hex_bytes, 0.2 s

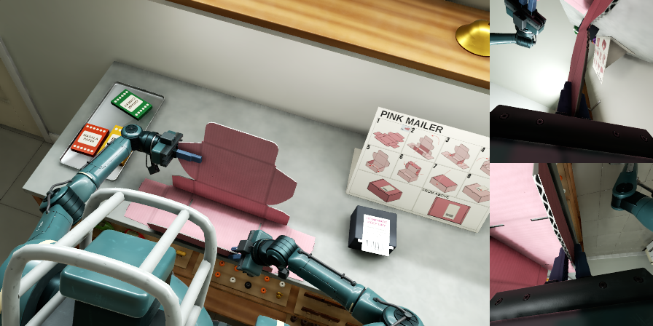R 54 1135 438, -51 82 27, -33 11 -94, 12. L -59 1022 679, 94 -5 -33, 33 30 89, 3. Base. Camera 1186, 6 84 55, 100 -7 0

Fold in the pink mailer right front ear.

8EE7FD76E80D85780BD6C800800800800800800FE4800800800
